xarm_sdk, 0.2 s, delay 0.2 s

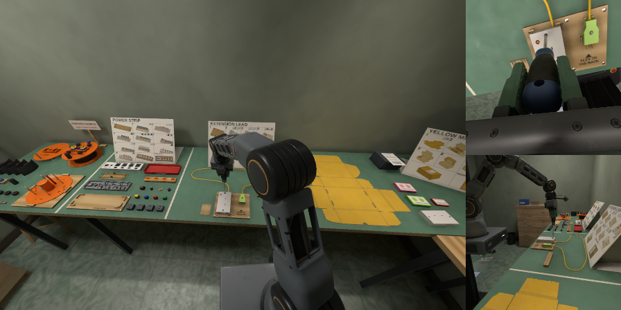R 530 176 201, 16 -3 -99, -19 -98 0, 31. Base. Camera 23 161 745, 75 -4 -65, -6 -100 0
arm.set_servo_cartesian([529.5, 175.5, 201.0, 179.9, -9.2, -10.9])
arm.set_gripper_position(283)
base.move(0.0, 0.0, 0.0)

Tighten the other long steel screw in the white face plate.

arm.set_servo_cartesian([530.4, 175.0, 198.8, 180.0, -9.7, -64.1])
arm.set_gripper_position(198)
